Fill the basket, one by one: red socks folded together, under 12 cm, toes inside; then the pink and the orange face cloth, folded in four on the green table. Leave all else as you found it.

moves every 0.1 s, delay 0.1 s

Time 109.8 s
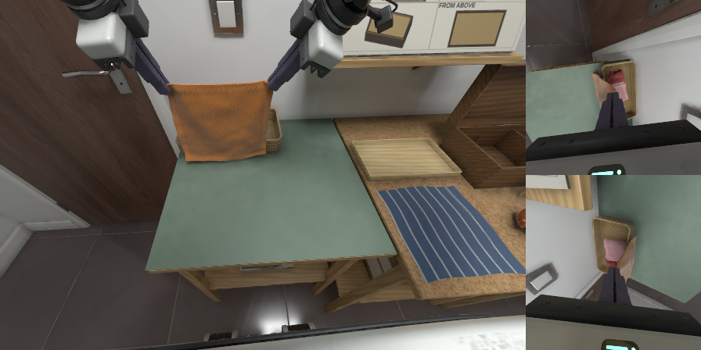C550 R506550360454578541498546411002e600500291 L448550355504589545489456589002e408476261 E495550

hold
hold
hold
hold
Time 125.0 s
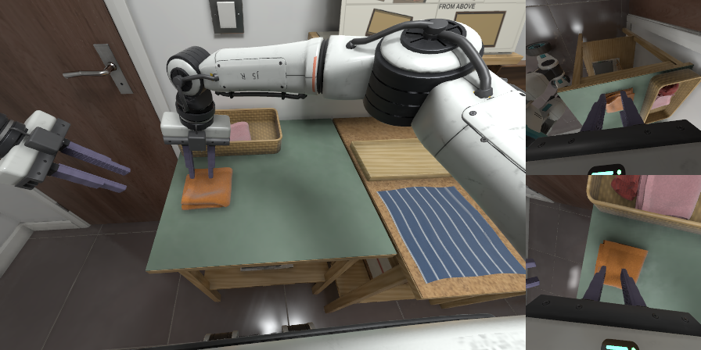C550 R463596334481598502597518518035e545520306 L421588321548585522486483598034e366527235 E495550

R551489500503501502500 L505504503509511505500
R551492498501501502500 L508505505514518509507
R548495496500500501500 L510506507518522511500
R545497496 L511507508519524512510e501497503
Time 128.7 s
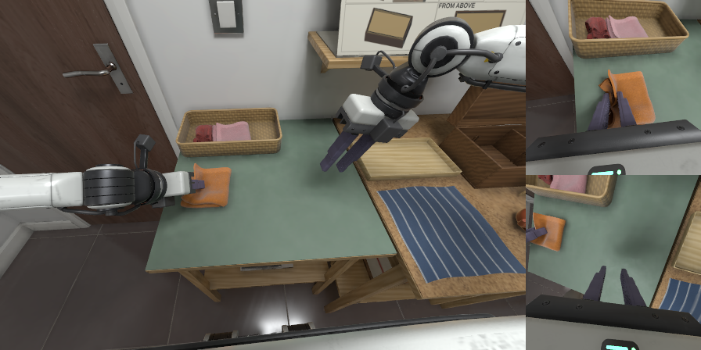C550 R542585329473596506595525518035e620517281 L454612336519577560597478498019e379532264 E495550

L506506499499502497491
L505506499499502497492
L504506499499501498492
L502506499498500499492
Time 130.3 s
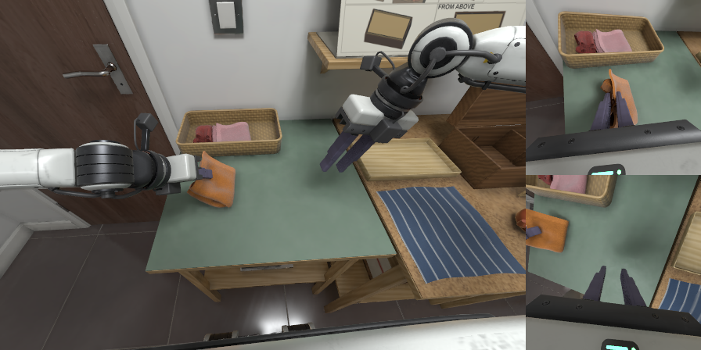C550 R542586329473596506595525518035e620517281 L463600336524577559596473496013e382526267 E495550

hold
R500500500 L500500500
hold
hold
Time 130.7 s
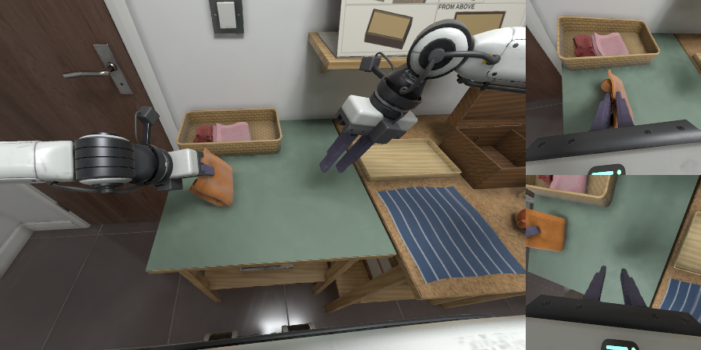C550 R542586329473596506595525518035e620517281 L465597336524577559596473496013e382525268 E495550

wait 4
L501498501
L505488505
L509475509
L513463514
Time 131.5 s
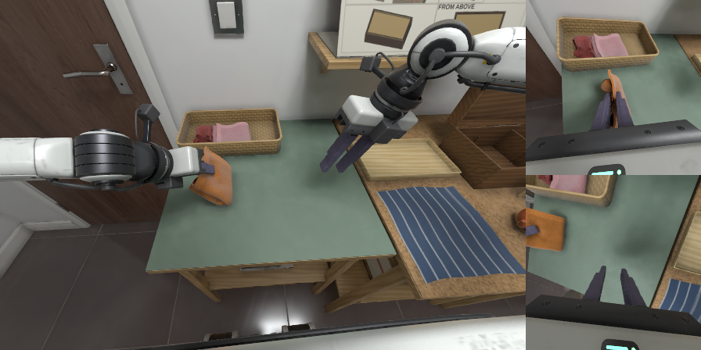C550 R542586329473596506595525518035e620517281 L466595337524577559596473496013e383524268 E495550

L516458520500499500500
L521462527500499501500
L524470534500499502500
L527480540501499503500e538484525
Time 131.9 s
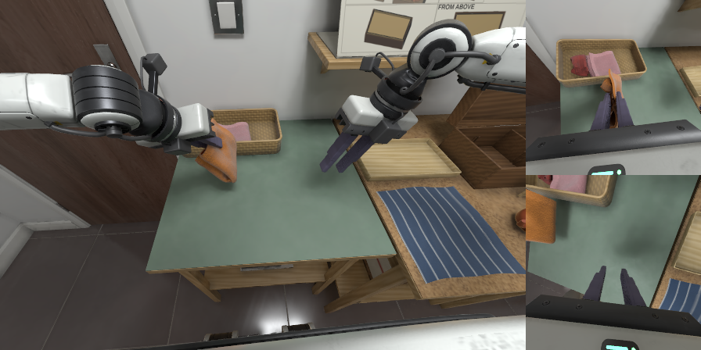C550 R542586329474596506595525518035e620517281 L473578346523577559596474497013e390515274 E495550

L528488543501499504500
L528493544501499504500
L527495545501499504500
L526496546501499503500
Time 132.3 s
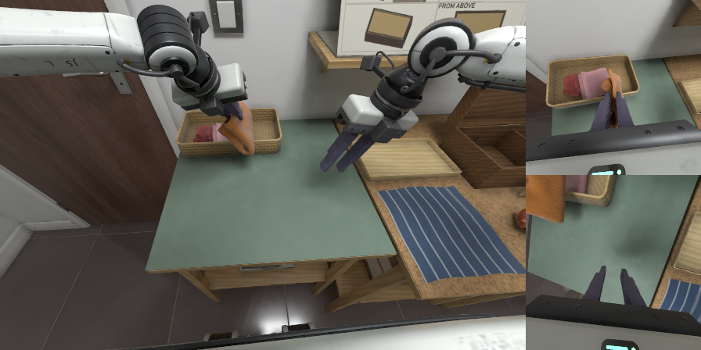C550 R542586329474596506595525518035e620517281 L485571364517579559598480498013e409510286 E495550

L523498547501499503500
L516502549501499502500
L509508549501499501500
L502519540
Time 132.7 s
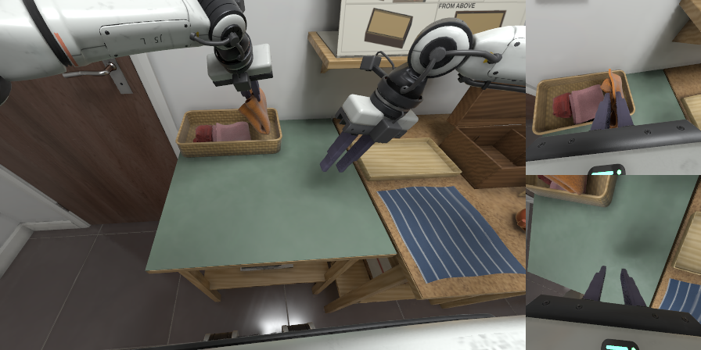C550 R542586329474596506595525518035e620517281 L495571385513580559599484499013e431514294 E495550

L497530529
L490535516
L484536506501500499500
L478532501501501498500
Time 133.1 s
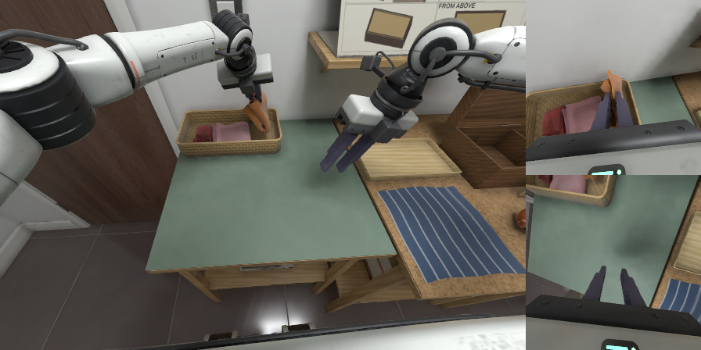C550 R542586329474596506595525518035e620517280 L495582398513579560599484499013e441524297 E495550

L475526499500501497500
L475522498500501497500
L477520499500501497500
L481518499500500498500
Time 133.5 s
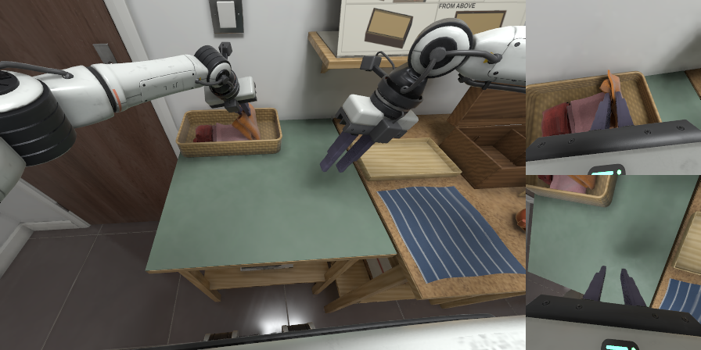C550 R542586329473596506595525518035e620517280 L485593398517578560598480498013e430530296 E495550

L485515499
L491509499
L496503500
hold
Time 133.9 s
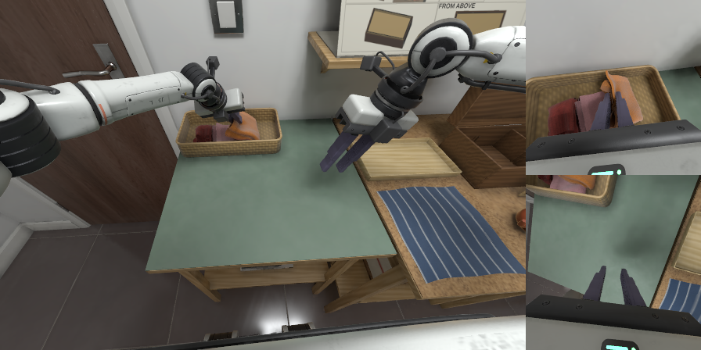C550 R542586329473596506595525518035e620517280 L478600397519578560598478497013e424534295 E495550

hold
hold
L496499500500500500517
L491499500500500500540
L488498499500500500540
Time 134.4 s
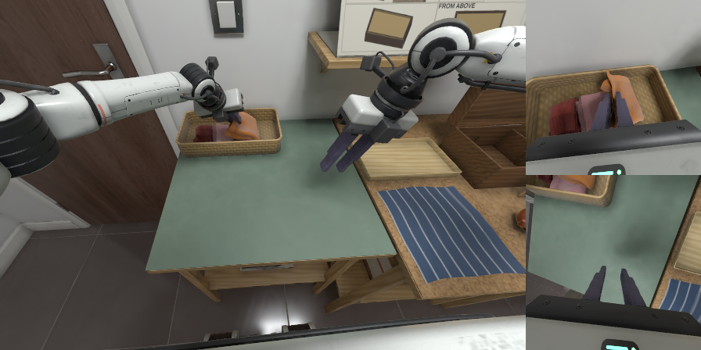C550 R542586329473596506595525518035e620517281 L477600397518578560598479497013e424533295 E495550

L488497499500500500540
L487490496500500500538
L484483492
L484478483
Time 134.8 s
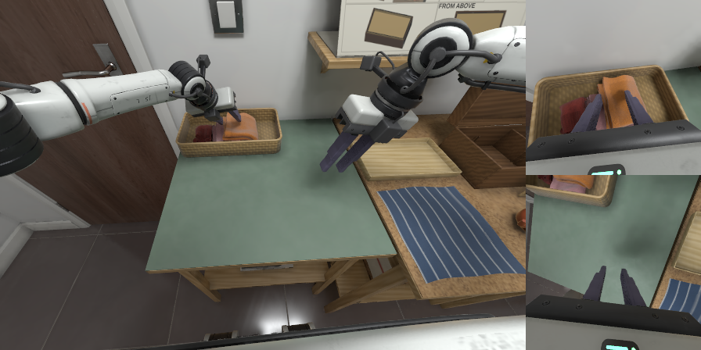C550 R542586329473596506595525518035e620517280 L473599397518578560598479497054e419532293 E495550

L486476473
L489478465
L492481461
L495485466e476484483
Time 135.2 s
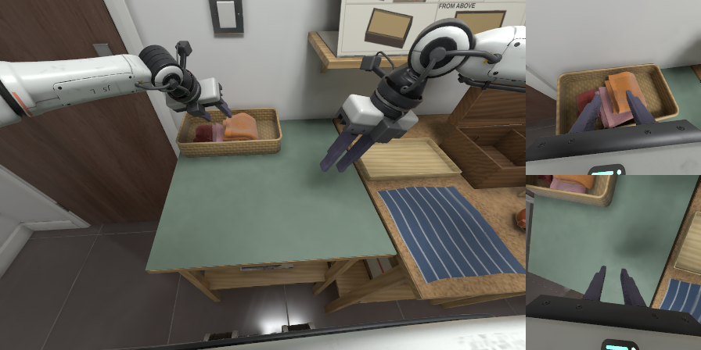C550 R542586329473596506595525518035e620517281 L466587385518577561598479498060e405524287 E495550

L497489475e485488488
L499495487e492493493
L499499496e497500498
Le500500500
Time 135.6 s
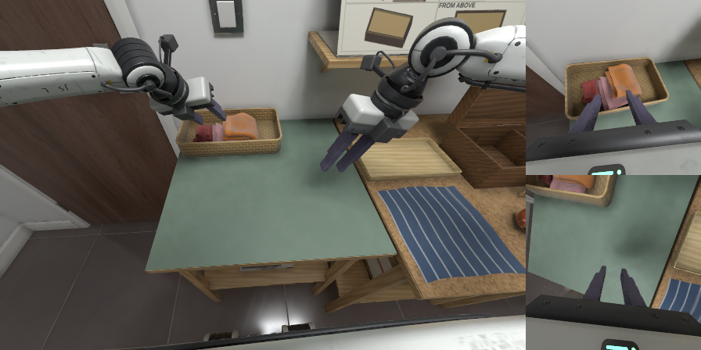C550 R542585329473596506595525518035e620517281 L464582374518577561598479498060e398519282 E495550

L500501500
hold
L502502502498500500479
L509509509490499502500
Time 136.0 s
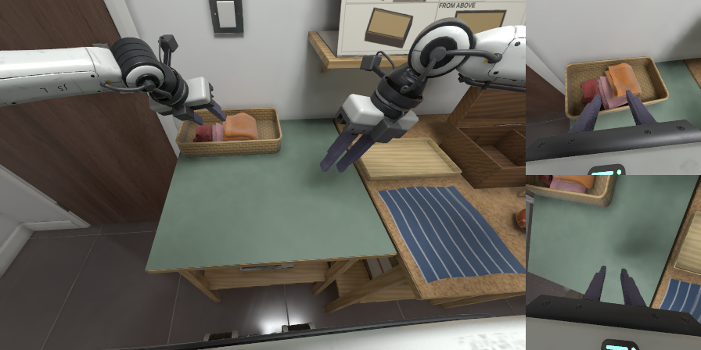C550 R542586329473596506595525518035e620517281 L464582374518578560598479498060e398519282 E495550

L518517516482498503460
L521520516482498503460
L517520512485499503500
L513518512487499503497
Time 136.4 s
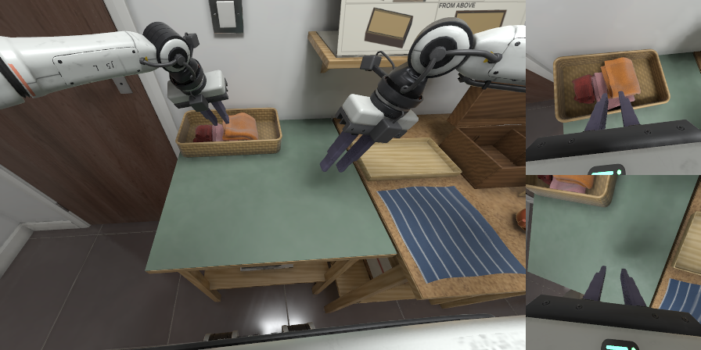C550 R542586329474596506595525518035e620517280 L470589379515589543598482504018e414521291 E495550

L510521510491499502500
L506524507495499501500
L501526506
L499526505
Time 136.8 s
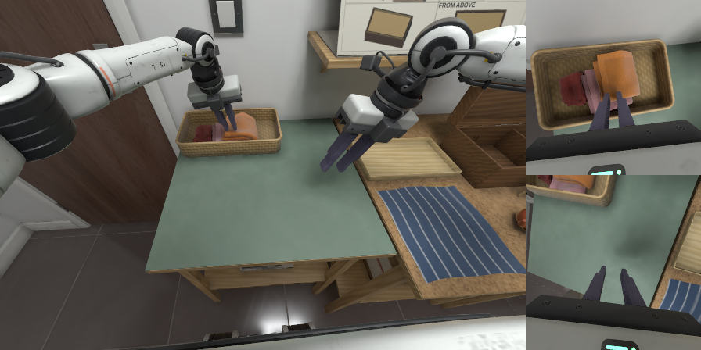C550 R542586329474596506595525518035e620517280 L475598383512595528599486507015e434529297 E495550

L499518503
hold
hold
hold
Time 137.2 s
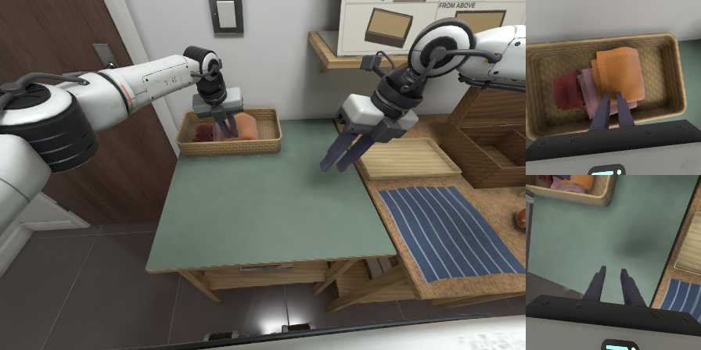C550 R542585329473596506595525518035e620517281 L475605384512595528599486507015e437533297 E495550

hold
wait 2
L500486497
L500470491500500500504
L495460483501500499500
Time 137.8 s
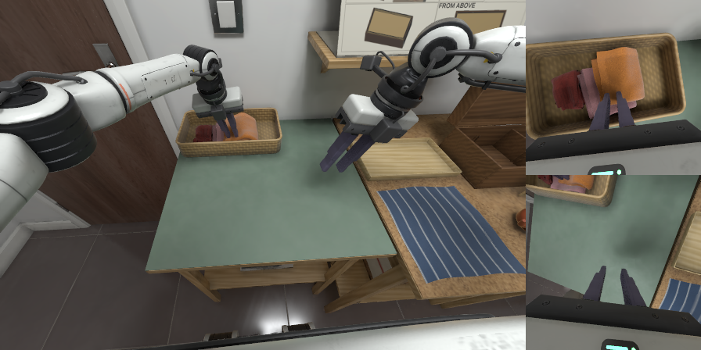C550 R542586329473596506595525518035e620517280 L475603384511595529599486507015e435532297 E495550

L488458477501500497515
L476468471503500494500
L468481466504501492520
L463488463505501491500
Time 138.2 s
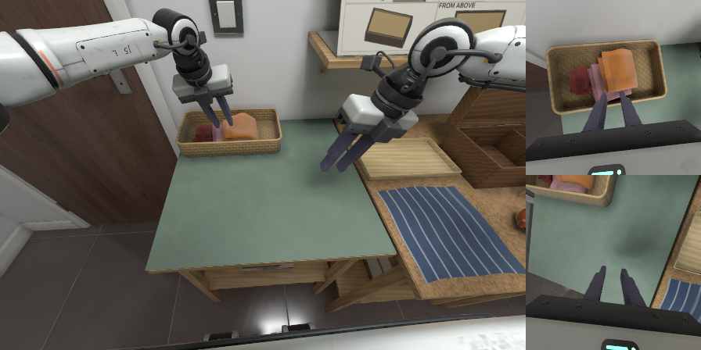C550 R542586329473596506595525518035e620517280 L472588376514594531598483507030e415521291 E495550

L462489461505501491511e434498455
L461488460505502490500
L461489460505502490507
L465490466504501492500
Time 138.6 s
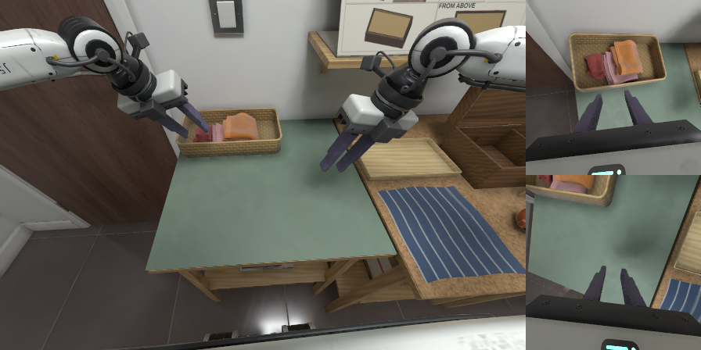C550 R542586329473596506595525518035e620517281 L453582357528587540595468503052e386521272 E495550

L472492473503501494500
L484496484502501496500
L494499494
hold
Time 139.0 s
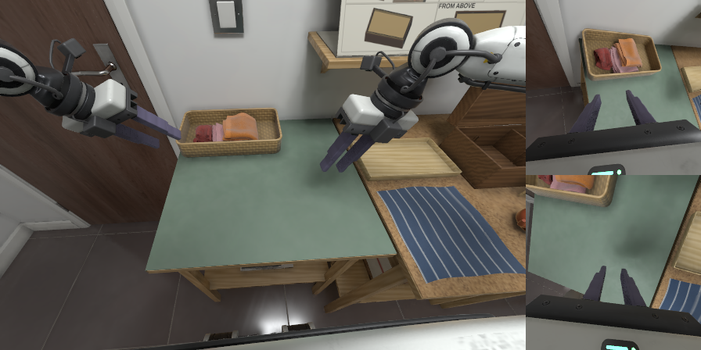C550 R542586329473596506595525518035e620517281 L442578345537581545591459499059e373525254 E495550

hold
hold
hold
hold
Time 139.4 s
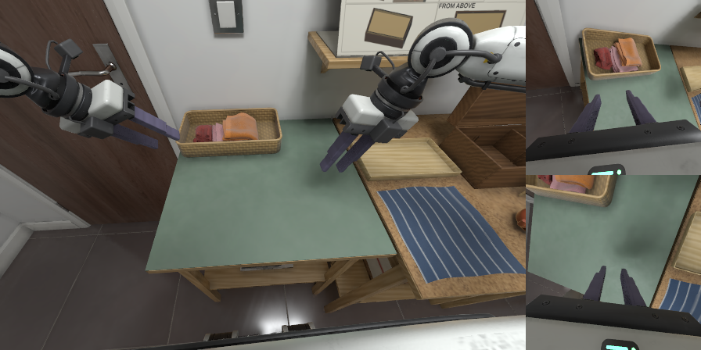C550 R542586329473596506595525518035e620517281 L441578345537582544591459499059e373525254 E495550

hold
hold
hold
hold
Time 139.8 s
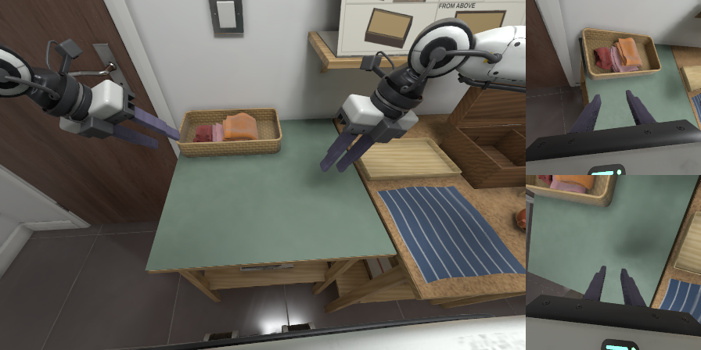C550 R542586329473596506595525518035e620517281 L441578345537582544591459499059e373525254 E495550

hold
hold
hold
hold
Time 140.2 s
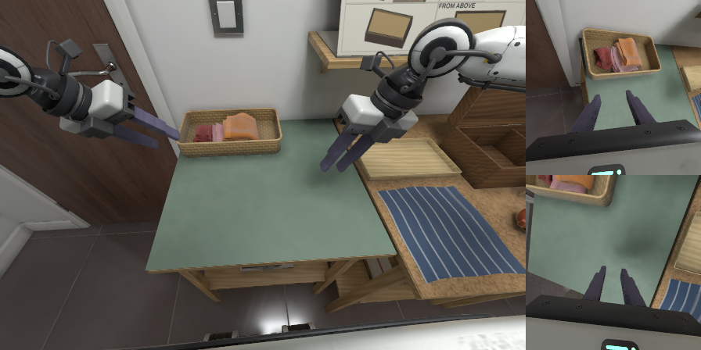C550 R542586329473596506595525518035e620517281 L441578345537582544591459499059e373525254 E495550

done
